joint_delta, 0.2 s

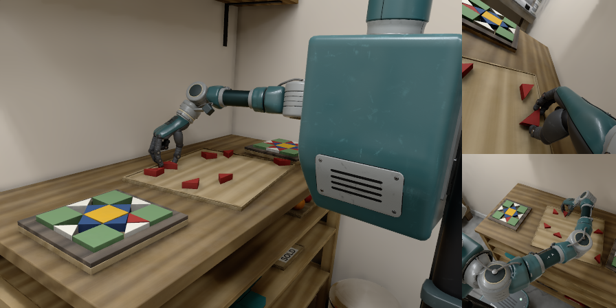R joints 79 30 -79 47 112 -66 -62, 698 -138 31, 1 3 -100, 33 94 3, 28, tips 15 25 125, 24 68 126, 6 67 126, -10 40 66, -21 39 59. Torso joints 635. Base. Camera -108 495 330, 64 -73 -26, -74 -67 5

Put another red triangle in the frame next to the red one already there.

R502502501502500497502484t500508498i499494499m500496499r500500497l500500497 B500500500
